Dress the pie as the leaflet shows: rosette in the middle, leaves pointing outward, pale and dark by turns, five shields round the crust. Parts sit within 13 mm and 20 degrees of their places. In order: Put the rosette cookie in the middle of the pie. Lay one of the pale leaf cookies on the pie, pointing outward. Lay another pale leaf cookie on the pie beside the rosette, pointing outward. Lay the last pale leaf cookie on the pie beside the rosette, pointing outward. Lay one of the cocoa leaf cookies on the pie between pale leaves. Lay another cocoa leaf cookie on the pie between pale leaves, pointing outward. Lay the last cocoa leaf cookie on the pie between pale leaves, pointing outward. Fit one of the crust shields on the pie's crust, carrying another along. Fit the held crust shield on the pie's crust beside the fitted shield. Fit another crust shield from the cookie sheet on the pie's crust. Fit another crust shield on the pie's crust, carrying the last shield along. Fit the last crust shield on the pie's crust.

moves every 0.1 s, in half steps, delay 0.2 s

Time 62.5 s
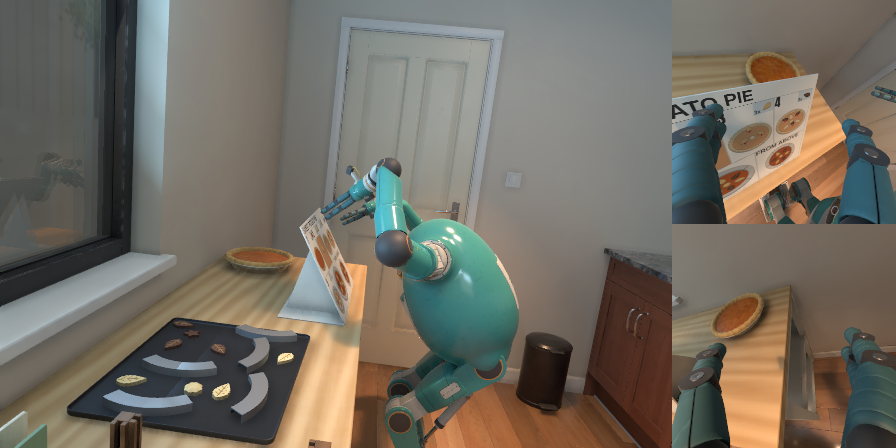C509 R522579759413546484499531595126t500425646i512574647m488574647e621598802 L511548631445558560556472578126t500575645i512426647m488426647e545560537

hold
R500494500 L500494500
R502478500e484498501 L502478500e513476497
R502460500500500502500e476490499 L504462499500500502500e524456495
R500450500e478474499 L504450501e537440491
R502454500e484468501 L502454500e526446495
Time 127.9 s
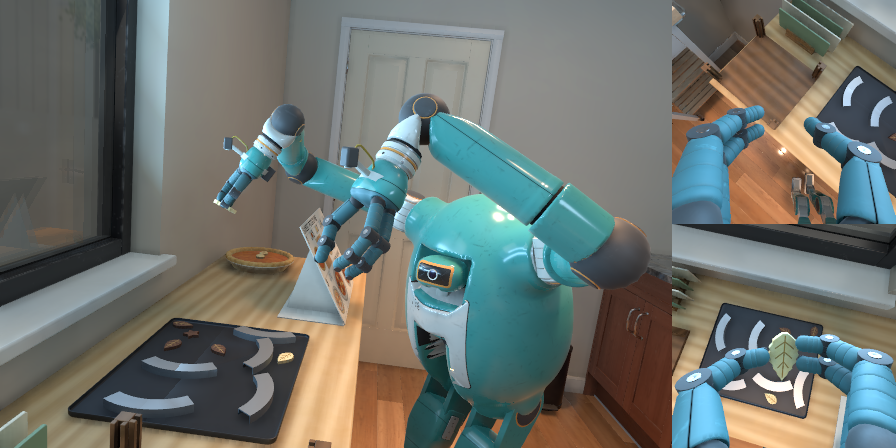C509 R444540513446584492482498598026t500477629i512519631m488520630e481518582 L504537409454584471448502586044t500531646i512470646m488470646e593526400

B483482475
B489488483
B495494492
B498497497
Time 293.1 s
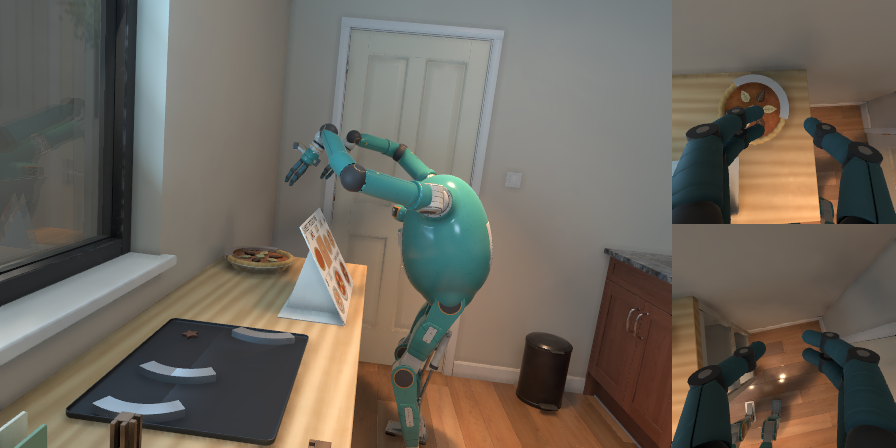C509 R493540829447584514524498597040t500471645i512528646m488528647e587503861 L463539714446584508518502598043t500531645i512470646m488470647e521527650

B499533521
B498535523
B498536524
B498537524
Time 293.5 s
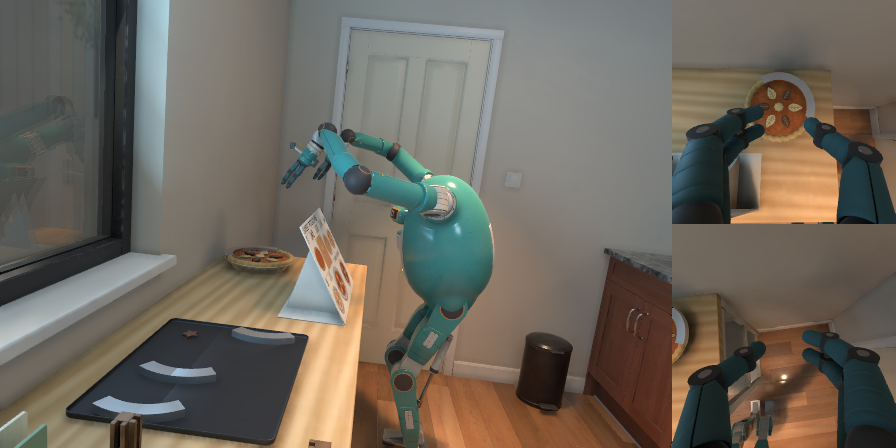C509 R485540810447584512519498598040t500471645i512528646m488528647e577503846 L462539693446584506513502599043t500531645i512470646m488470647e524527631

B498538524
B498538524
B498537524
B499536524
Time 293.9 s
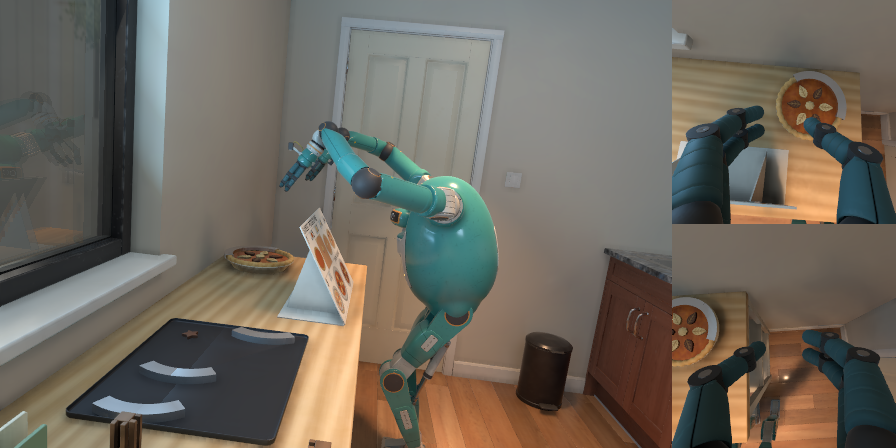C509 R476540780446584507511498599040t500471645i512528646m488528647e566503826 L464539661445584501505502600043t500531645i512470646m488470647e529527608

B499536523
B498535522
B498532521
B499530519
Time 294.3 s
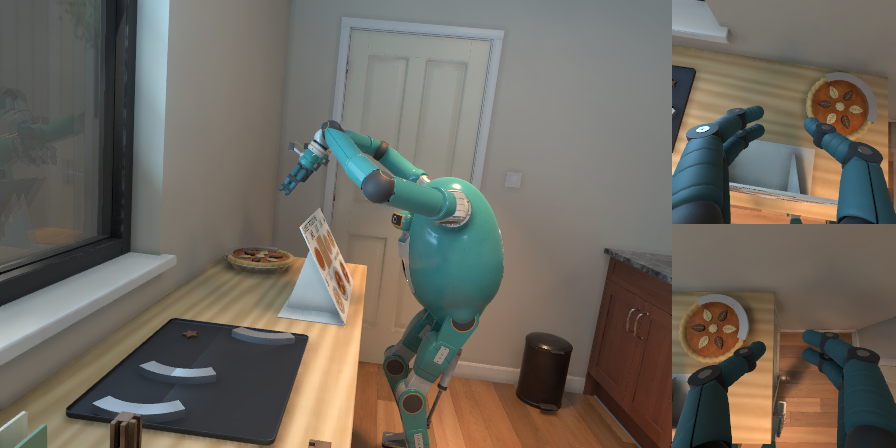C509 R471540757446584504504498600040t500471645i512528646m488528647e557503806 L466539638445584498498502600043t500531645i512470646m488470647e536527586

B499528518
B499525516
B499521514
B499518512
